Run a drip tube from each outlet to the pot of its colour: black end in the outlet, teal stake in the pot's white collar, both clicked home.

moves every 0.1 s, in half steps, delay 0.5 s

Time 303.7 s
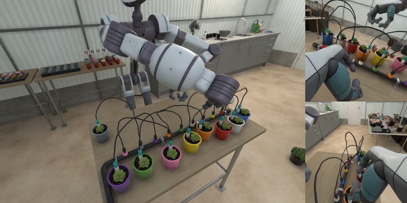C532 R569599391482586547594500535013t524535633i526582635m509554593e465521410 L538626451468571437411500546012t524464633i526419635m508446592e627573556

hold
hold
hold
R498508502498498500500
R498516502496496499500
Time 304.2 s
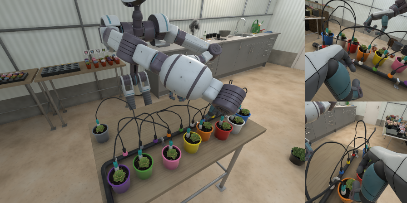C532 R570611390478592533583500555013t524535633i526582635m509554593e476532414 L538627451468571437411500546012t524464633i526419635m508446592e627573556

R496524503493494497500
R496528503493492497500
R495530505495490497500
R495534507495490497500
R493536507495488495500
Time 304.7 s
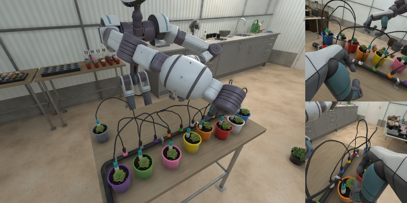C532 R570612390478592532583500556013t524535633i526582635m509554593e476532415 L538627451468571437411500546012t524464633i526419635m508446592e627573556

R493538509495488495500
R490536512495488497500
R488534514495490497500
R484528515
R483524517
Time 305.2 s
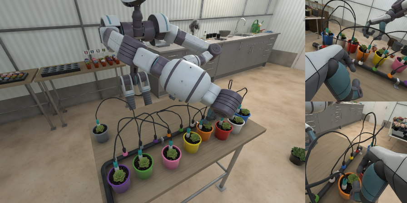C532 R569620390478594526578501563013t524535633i526582635m509554593e476535415 L538627451468571437411500546012t524464633i526419635m508446592e627573556

R481516517
R483510517
R488504510
R495502507
hold
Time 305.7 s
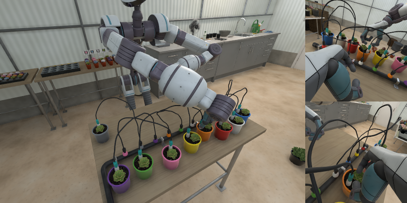C532 R566629394479596521573501569013t524535633i526582635m509554593e473537414 L538627451467571437411500546012t524464633i526419635m508446592e627573556

hold
hold
R502500500t500503500i500497500
Rt500504500i500495500
R502500502t500504500
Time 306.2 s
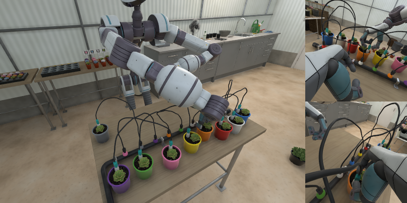C532 R563630397479596521573501569013t524535633i526582635m509554593e468536411 L538627451468571437411500546012t524464633i526419635m508446592e627573556

Ri500495500
Rt500502500i500495500
Rt500497500i500495500
Ri500495500
Ri500495500
Ri500495500
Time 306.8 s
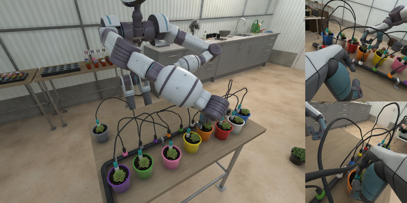C532 R563630397479596521573501568007t524538633i526577635m509554593e468536411 L538627451468571437411500546012t524464633i526419635m508446592e627573556

R500498500i500498500
R500496500t501505498i501496497m500500499
R500494498t501512496i502491494m500500496
Rt502518492i503484489
Rt502518492i503483489m500500496
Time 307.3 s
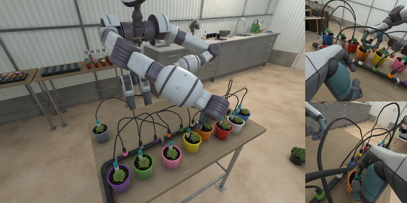C532 R563630397479596521573501568006t524536633i527570636m509554593e468536411 L538627451468571437411500546012t524464633i526419635m508446592e627573556

Rt502519491i503481488m500500496
Ri502480488m500500496
Rt502520491m500500496
R500500500500502500500m500500496
R502500500500508500500
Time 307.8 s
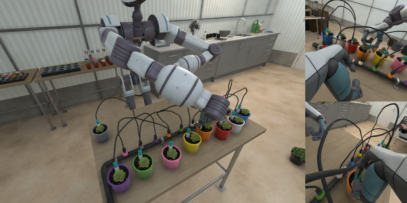C532 R564630397479596521573501568001t524540632i529568635m509554589e468536411 L538627451468571437411500546012t524464633i526419635m508446592e627573556

R502500498500516500500m500500496
R501500496500522500500
R501500496500524500500
R504500497500526500500m500502499
R505500495500530500500e465492488
